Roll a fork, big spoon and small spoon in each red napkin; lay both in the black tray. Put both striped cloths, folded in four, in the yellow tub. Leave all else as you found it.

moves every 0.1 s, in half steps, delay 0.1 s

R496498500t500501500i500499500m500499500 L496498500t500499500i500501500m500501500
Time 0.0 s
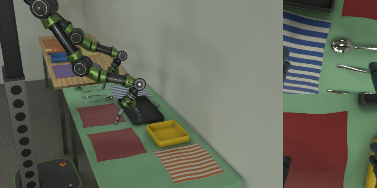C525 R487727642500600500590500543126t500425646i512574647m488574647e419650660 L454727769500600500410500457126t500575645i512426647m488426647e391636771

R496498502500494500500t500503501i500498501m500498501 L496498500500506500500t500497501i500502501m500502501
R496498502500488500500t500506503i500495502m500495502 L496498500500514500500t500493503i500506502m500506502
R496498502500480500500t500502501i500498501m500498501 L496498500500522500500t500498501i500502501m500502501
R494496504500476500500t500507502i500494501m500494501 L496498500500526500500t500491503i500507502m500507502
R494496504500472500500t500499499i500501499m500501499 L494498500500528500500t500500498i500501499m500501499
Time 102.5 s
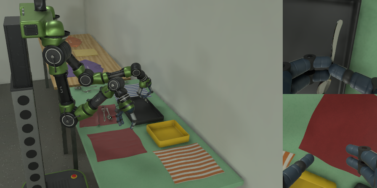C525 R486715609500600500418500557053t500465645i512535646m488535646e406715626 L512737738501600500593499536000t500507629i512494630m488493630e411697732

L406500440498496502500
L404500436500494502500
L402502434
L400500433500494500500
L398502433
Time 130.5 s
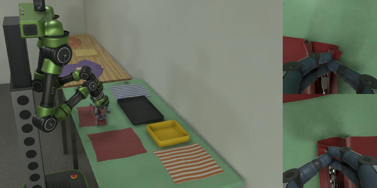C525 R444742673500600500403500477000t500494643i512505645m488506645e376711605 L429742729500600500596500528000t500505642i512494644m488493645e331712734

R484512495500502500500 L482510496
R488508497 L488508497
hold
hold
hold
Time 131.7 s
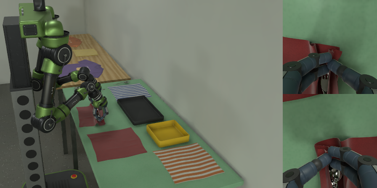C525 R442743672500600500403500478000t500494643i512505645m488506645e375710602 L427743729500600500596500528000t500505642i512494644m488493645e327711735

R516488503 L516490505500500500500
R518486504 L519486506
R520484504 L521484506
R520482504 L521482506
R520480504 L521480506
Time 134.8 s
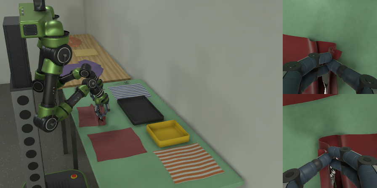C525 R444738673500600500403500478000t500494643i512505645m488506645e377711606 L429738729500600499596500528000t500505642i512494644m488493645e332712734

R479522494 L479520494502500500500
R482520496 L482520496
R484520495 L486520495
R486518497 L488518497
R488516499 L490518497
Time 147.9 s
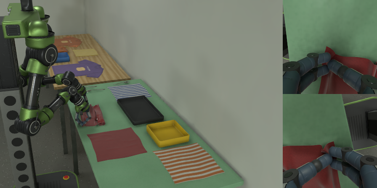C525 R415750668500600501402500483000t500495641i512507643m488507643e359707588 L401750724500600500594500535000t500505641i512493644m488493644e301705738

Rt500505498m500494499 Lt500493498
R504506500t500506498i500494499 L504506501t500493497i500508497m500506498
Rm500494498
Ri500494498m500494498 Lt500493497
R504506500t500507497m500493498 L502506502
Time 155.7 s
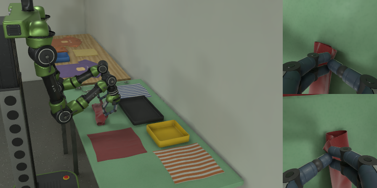C525 R452737677464593491410463479000t500495642i512506644m488505645e391714633 L435737734464593488588538529000t500505642i512493645m488493644e361713730

hold
hold
hold
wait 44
R502502498499500504500 L502504502500500502500
R504508500499500506500 L506508503499498506500
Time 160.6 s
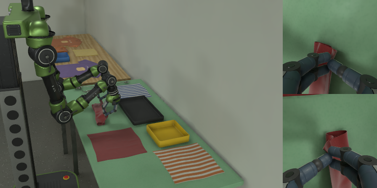C525 R452737677464593491410463479000t500495642i512506644m488505645e391714633 L435737734464593488588538529000t500505642i512493645m488493644e361713730

R508512501497500510500 L512514502497498508500
R510516503497500510500 L515516504497498510500
R515520504498500512500 L517520504498500512500
R515522504498500512500 L517522504498500512500
R515524504498500512500 L517524504496500513500
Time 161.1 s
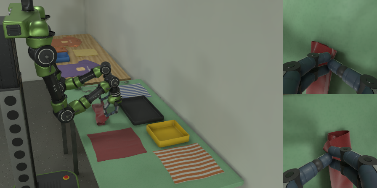C525 R453739678458590490412457479000t500495642i512506644m488505645e394713635 L438739734459590487586543529000t500505642i512493645m488493644e365713730

R512526502498500512500 L517524504495500511500
R510524503497500510500 L515524504495500511500
R508524501497500510500 L513524504497500508500
R506520501497500508500 L508522503499500508500
R506518501 L506518503499500506500
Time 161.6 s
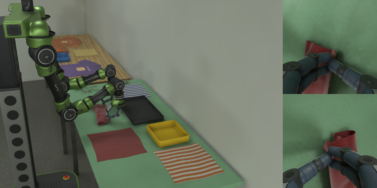C525 R456744678451586488416449480000t500495642i512506644m488505645e398712637 L441744735452586484582551527000t500505642i512493645m488493644e371711731

hold
L500506502
hold
R498500498500500500500
hold
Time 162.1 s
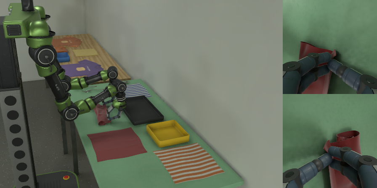C525 R457747679449585488417447481000t500495642i512506644m488505645e400711638 L442747735449585484580553527000t500505642i512493645m488493644e372710731

hold
R500500500 L502498500
R502500502 L506498499
R504498501 L510498501500500498500
R504498501 L512498501
R504498501 Li500508497
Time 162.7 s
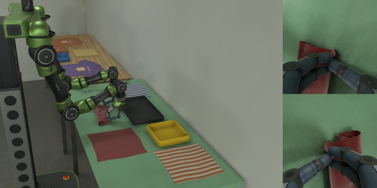C525 R457747679448585488417447481000t500495642i512506644m488505645e400711638 L443747735450585484580553527000t500505642i512493645m488493644e373710731

hold
hold
Li500508497
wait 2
L498498500
hold
R496498499
hold
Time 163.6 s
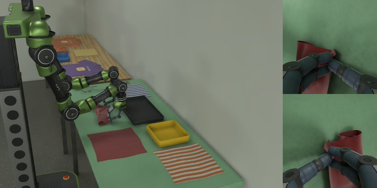C525 R458747679448585488417447481000t500495642i512506644m488505645e401711638 L444747735450585484581553527000t500505642i512493645m488494644e374710731

hold
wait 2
R498496498t500507497i500494497m500494497 L498496500t500493497i500507497m500505498
R498492498t500500501i500500499m500501500 L498492500t500501500i500501499m500499500
R498490498t500489503i500509502m500510502 L498490500t500511503i500492501m500491502
R498490500t500486503i500512502m500513502 L498490500t500514503i500489501m500489502
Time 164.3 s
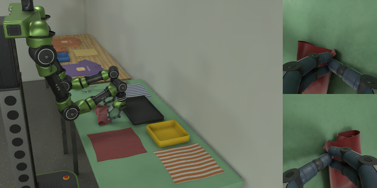C525 R458746679448585488417447481000t500494643i512507644m488506645e401711638 L444746736450585484581553527000t500506642i512493645m488493645e374710731

R498492500t500488502i500511502 Lt500512503i500489502m500490502
Rt500494501i500506501 Lt500506501i500494501m500495501
Rm500502500 L500498498
hold
hold
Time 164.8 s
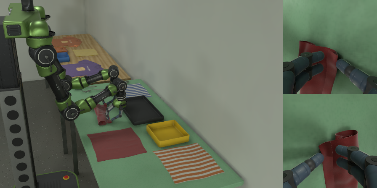C525 R458745679448585488417447481020t500481645i512518647m488518647e401711638 L444745736450585484581553527020t500519645i512482646m488482647e374710731

hold
hold
R500498500t500499500i500501500m500501500 L498496500t500501500i500499500m500498500
R502492500502502498500t500498500i500502500m500502500 L500490500500500496500i500498500
R502484502503502494500t500496500i500504500m500504500 L502482502501500494500t500503500i500496500m500496500
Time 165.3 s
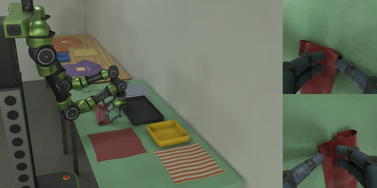C525 R458745679448585488417447481021t500480645i512518647m488518647e401711638 L444745735450585484581553527021t500520645i512482646m488482647e374710731

R502474502504502487500 L502474502504500487500t500503500
R500466500506500483500t500496500i500504500m500504500 L500468502506500483500t500504500i500496500m500496500
R496460499505500477500t500497500i500503500m500504500 L496462499507500477500t500504500i500497500m500496500
R491458495507500473500t500496500i500504500m500504500 L492458497509500473500t500504500i500496500m500496500
R485460494506500469500m500503500 L485458494510500470500t500503500m500497500
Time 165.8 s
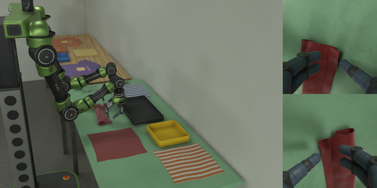C525 R458740679457590491412456480031t500475645i512524647m488524647e399712637 L445740736459590486586543528032t500525645i512476647m488476647e372710731

R483462492508500467500t500497500i500504500m500503500 L481462492510500470500t500503500i500496500m500497500
R481468492508500469500 L479468491510500470500
R481472492507500473500 L481472490509500475500m500498500
R485482494t500499500m500501500 L487480494506500481500t500501500
hold
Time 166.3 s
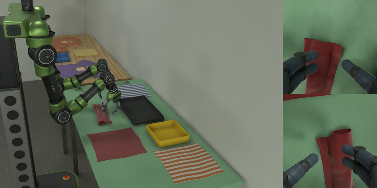C525 R456733678477597495405476478039t500472646i512528647m488527647e390714633 L442733734478597492592524530039t500528645i512472647m488473647e362713729

R496496499
R498498500500500498500
hold
hold
L496498499
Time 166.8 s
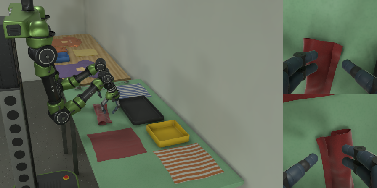C525 R455733678479598495405479478039t500471646i512528647m488528647e388714632 L442733734480598493593521531040t500529645i512472647m488472647e360714729

R496498500t500499500m500501500 L492500503502496500500
R493498507502500498500 L487500512503490496500
R489500511501498496500t500499500i500501500m500502500 L483500522503482494500
R484500514501498494500t500499500m500501500 L479498529505478491500
R482500514501498494500t500498500i500502500m500502500 L476498531505474489500
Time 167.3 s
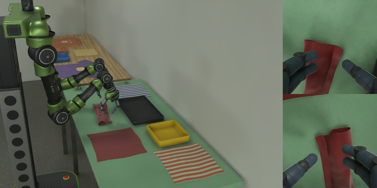C525 R454733679481598496405480478041t500470646i512528647m488529647e387714631 L440733736483598493591518536040t500529645i512472647m488472647e358714729

R482500516501500494500 L476498533507472489500
R482500516503500494500t500498500i500502500m500502500 L474500535507470489500
R480500519503500494500i500502500 L473500540507468489500
R480500521503498492500t500498500i500502500m500502500 L469500542507466489500
R478502521501498492500i500502500 L467498546509462489500
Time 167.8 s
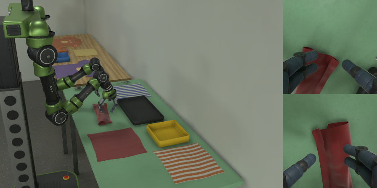C525 R451733683485599497404485477046t500468646i512531647m488531647e385715630 L436733744491599494583510554040t500529645i512472647m488472647e351715729

R476502521501498492500t500498500i500502500m500502500 L466498549509460491500
R476504521501498492500 L466498553509456493500
R476502521503498492500i500502500 L464500555509454493500
R476504521503498492500t500499500i500501500m500501500 L465500559507452495500
R476504521 L465500563506452497500
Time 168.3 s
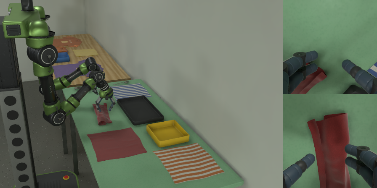C525 R447733687491600498403491476050t500466645i512533647m488533647e382715629 L430733754499600498565502576040t500529645i512472647m488472647e344715728

R474504521501500494500 L466500565504452500500
R476506521501500494500t500499500i500501500m500501500 L466502565504450500500
R476508519503498494500 L466502565502450500500
R478508517 L466502565502450500500
R478508517501498496500 L466502565502452500500
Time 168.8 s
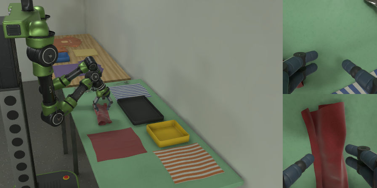C525 R443735691495600499403495475052t500465645i512534647m488534647e380715627 L424733767500600500536500593040t500529645i512472647m488472647e343715728

R480510515501498496500 L467502562502452500500
R482512514501498496500 L469504558500454502500
R483512512501500496500 L471502556500456502500
R483510510 L474502552500460500500
R485510510502500498500 L474502550502462500500
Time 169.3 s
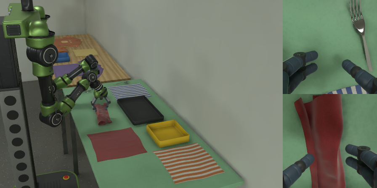C525 R440737695498600500403498474052t500465645i512534647m488534647e378715625 L418734779500600500505500600040t500529645i512472647m488472647e345715730

R485510508502498498500 L475504545502466500500
R487510508 L477502543502468500500
R489510505 L479502541500470502500
R489508505500500498500 L480502537500472502500
R491508505 L482504534500472502500
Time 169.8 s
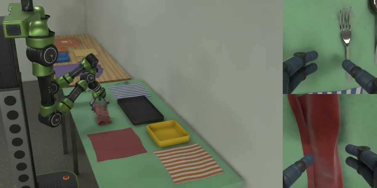C525 R437739696499600500404499473052t500465645i512534647m488534647e377715624 L413735788500600500482500598040t500529645i512472647m488472647e348715732

R491506505 L485502528502478500500
L490500517
hold
R498500498 L496498500500498500500
hold
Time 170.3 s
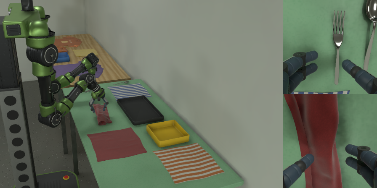C525 R436740697500600500404500473052t500465645i512534647m488534647e377715624 L411735793500600500471500596040t500529645i512472647m488472647e350715733

hold
R500500498
R502502500
R504506500t500501500i500499500m500499500
R506508501t500504499i500497499m500497499
R506510501t500502500i500498500m500498500
R504512501t500503500i500497500m500497500
R504514500t500500501i500500501m500500501
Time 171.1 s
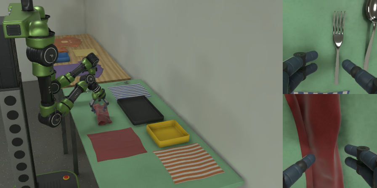C525 R437741698500600500404500473047t500467645i512532646m488532646e377715624 L411735793500600500471500596040t500529645i512472647m488472647e350715733

R502514500
R502514500t500499500m500501500
R500514500
R500516498
R498516498
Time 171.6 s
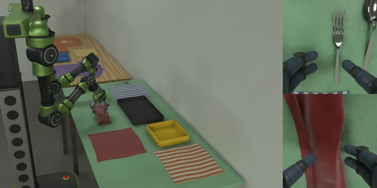C525 R438744698500600500404500473048t500467646i512532647m488532647e377715624 L411735793500600500471500596040t500529645i512472647m488472647e350715733

R498516498
R498514498
R500512498
R500508498
hold
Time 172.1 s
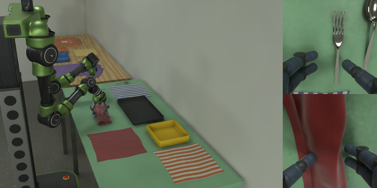C525 R438748698500600500404500473048t500467645i512532647m488532647e377715623 L411735793500600500471500596040t500529645i512472647m488472647e350715733

hold
hold
hold
hold
hold
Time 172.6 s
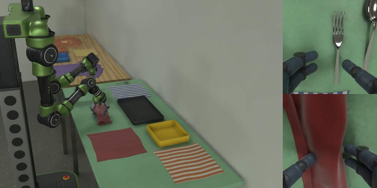C525 R438748698500600500404500473048t500467645i512532647m488532647e376715623 L411735793500600500471500596040t500529645i512472647m488472647e350715733

hold
hold
hold
Rt500503500i500496499m500497500
Rt500505500i500494499m500495500
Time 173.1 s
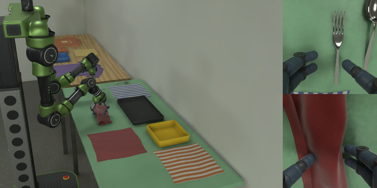C525 R438748698500600500404500473048t500467645i512532647m488532647e376715623 L411735793500600500471500596040t500529645i512472647m488472647e350715733

Rt500505500m500495500
Rt500505500i500495500m500495500
Rt500505500i500496500m500495500
Rt500505500i500496500m500495500
Rt500505500i500496500m500495500
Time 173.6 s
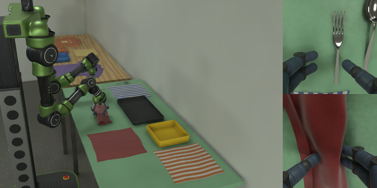C525 R438748698500600500404500473032t500475645i512524646m488525647e376715623 L411735793500600500471500596040t500529645i512472647m488472647e350715733

Rt500505500i500496500m500495500
Rt500505500i500496500m500495500
Rt500505500i500496500m500495500
Rt500505500i500496500m500495500
Rt500505500i500496500m500495500
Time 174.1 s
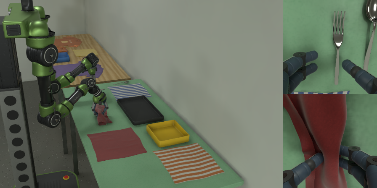C525 R438748698500600500404500473019t500482646i512519646m488518647e376715623 L411735793500600500471500596040t500529645i512472647m488472647e350715733

Rt500505500i500496500m500495500
Rt500505500i500496501m500494500
Rt500506499i500496500m500493499
Rt500506500i500495500m500493499
Rt500506499i500493499m500493499
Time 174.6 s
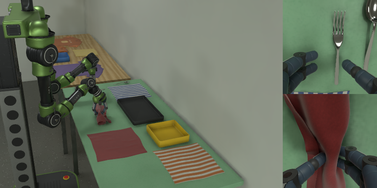C525 R438748698500600500404500473009t500487646i512515647m488513648e376715623 L411735793500600500471500596040t500529645i512472647m488472647e350715733

Rt500501499m500493499
Ri500492499m500497499
Rt500508497i500494497m500494497
Rt500514495i500492496m500491496
Rt500518493i500489495m500488495
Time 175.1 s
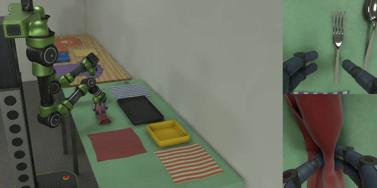C525 R438748698500600500404500473006t500488646i512511647m488511647e376715623 L411735793500600500471500596040t500529645i512472647m488472647e350715733

hold
Rt500513494i500491496
Rt500508497i500494498m500492497
Rt500505498i500497499m500494498
hold
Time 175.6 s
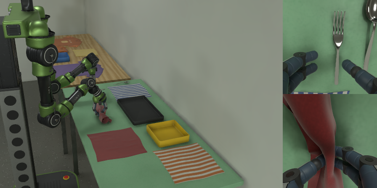C525 R438748698500600500404500473001t500492645i512510646m488510647e376715623 L411735793500600500471500596040t500529645i512472647m488472647e350715733

hold
hold
hold
hold
hold
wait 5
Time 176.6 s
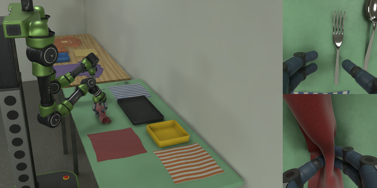C525 R438748698500600500404500473001t500491645i512510646m488510647e376715623 L411735793500600500471500596040t500529645i512472647m488472647e350715733

hold
hold
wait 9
R498498498
hold
R498494498
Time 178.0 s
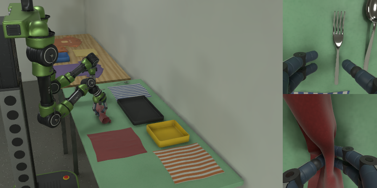C525 R438748698500600500404500473002t500491645i512510646m488510647e376715623 L411735793500600500471500596040t500529645i512472647m488472647e350715733

R498492498
R500490500t500506498
R500490500t500507497i500495498m500494498
R500488500t500508497
R498488498t500509496i500494497m500493497
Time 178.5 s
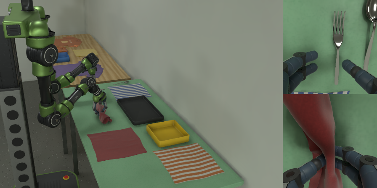C525 R438747698500600500404500473000t500492645i512510646m488509647e377715623 L411735793500600500471500596040t500529645i512472647m488472647e350715733

R498488498502500498500t500509496i500493497m500492497
R498488498t500510495i500492497
R498490498m500491496
R498492498500500500500t500511495i500491497
R500494498t500512495m500490496
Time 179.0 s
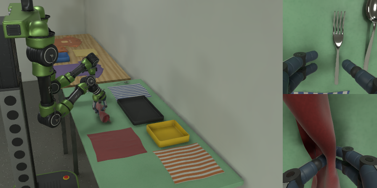C525 R438745698501600501404501473000t500493645i512510646m488508646e377715623 L411735793500600500471500596040t500529645i512472647m488472647e350715733

Rt500512494i500490496
Rt500513493m500489495
R498498498t500514493i500489495m500488495
Rt500514493i500488495
Rt500515492m500487494
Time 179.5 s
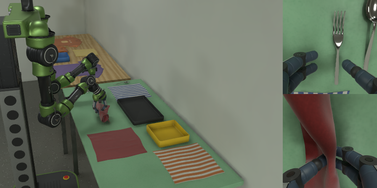C525 R438744698500600500404500473000t500493644i512509646m488508646e377715624 L411735793500600500471500596040t500529645i512472647m488472647e350715733

hold
hold
hold
hold
hold
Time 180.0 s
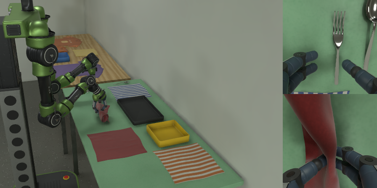C525 R438744698500600500404500473000t500494644i512509646m488508646e377715623 L411735793500600500471500596040t500529645i512472647m488472647e350715733

R500492498
R500488500
R502482500
R502480500
R504478500
R504476501
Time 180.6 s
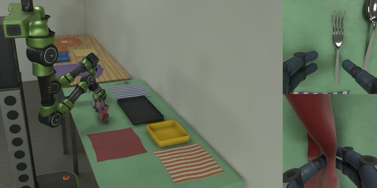C525 R438742698500600500404500473000t500494644i512509646m488508646e377715624 L411735793500600500471500596040t500529645i512472647m488472647e350715733

R506476501
R506474503
R508474503
R510474503
R512474502
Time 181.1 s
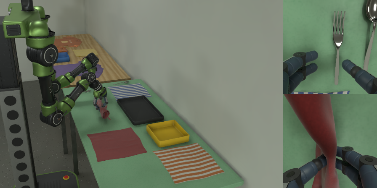C525 R440738699500600500404500473000t500494644i512509646m488508646e379715627 L411735793500600500471500596040t500529645i512472647m488472647e350715733

R515476504
R517476504500498500500
R519478506
R519478506
R519480506500498500500
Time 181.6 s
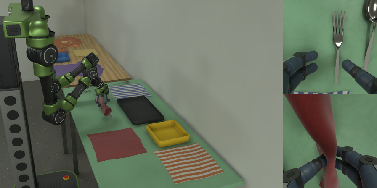C525 R443734700500600500404500473000t500494644i512509646m488508646e381715630 L411735793500600500471500596040t500529645i512472647m488472647e350715733

R519482506
R519484506500498500500
R519486506
R517488504500498500500
R517490504500498500500
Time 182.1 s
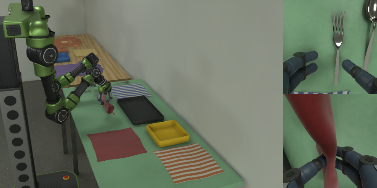C525 R447730701500600500404500472000t500494644i512509646m488508646e385714634 L411735793500600500471500596040t500529645i512472647m488472647e350715733

R515490504
R510494503
hold
hold
hold
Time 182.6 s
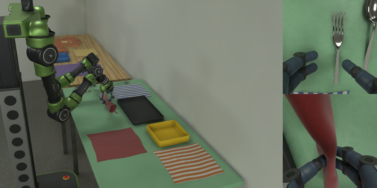C525 R450729702500600500404500471000t500494644i512509646m488508646e387714636 L411735793500600500471500596040t500529645i512472647m488472647e350715733

hold
hold
hold
hold
hold
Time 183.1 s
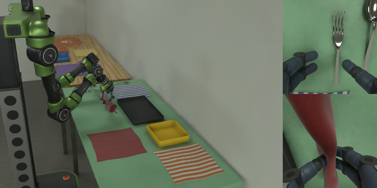C525 R450729702500600500404500471000t500494644i512509646m488508646e387714636 L411735793500600500471500596040t500529645i512472647m488472647e350715733

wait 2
R510496499
R520496500
R531494502
R533494504
R535494504
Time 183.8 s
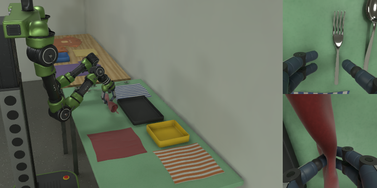C525 R453729702500600500404500471000t500494644i512509646m488508646e388714637 L411735793500600500471500596040t500529645i512472647m488472647e350715733

R537494504
R539496505
R541496507
R543496507
R545494508500500498500
